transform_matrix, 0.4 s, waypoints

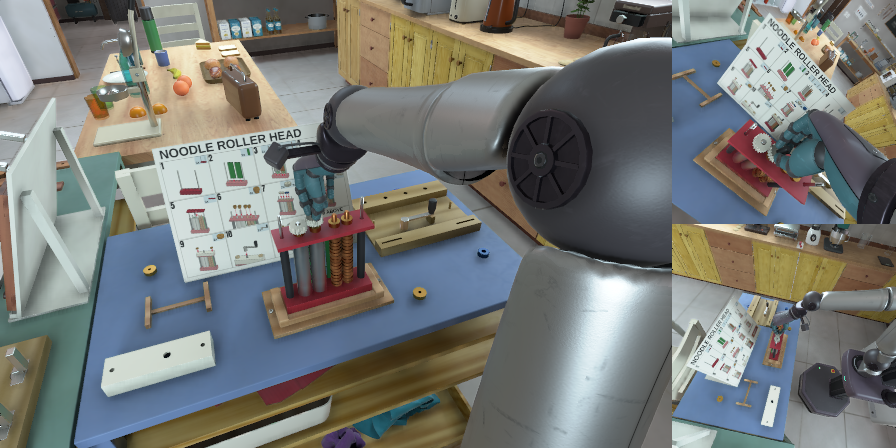R 590 -22 238, -1 1 -100, 99 17 -1, 6, tips 15 37 124, 21 58 125, 4 57 125, -13 58 122, -27 61 109. Base. Camera 42 121 645, 75 -25 -61, -34 -94 -3
matrix: -0.172 0.985 -0.010 0.590 0.985 0.172 0.006 -0.022 0.008 -0.009 -1.000 0.238; gripper: 0.006; thumb: 0.015 0.037 0.124; index: 0.021 0.058 0.125; middle: 0.004 0.057 0.125; ring: -0.013 0.058 0.122; little: -0.027 0.061 0.109
base: 0.000 0.000 0.000

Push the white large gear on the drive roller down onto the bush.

matrix: -0.171 0.985 -0.021 0.589 0.985 0.171 0.007 -0.022 0.010 -0.019 -1.000 0.219; gripper: 0.014; thumb: 0.015 0.034 0.125; index: 0.021 0.060 0.126; middle: 0.004 0.062 0.128; ring: -0.013 0.059 0.122; little: -0.027 0.060 0.109
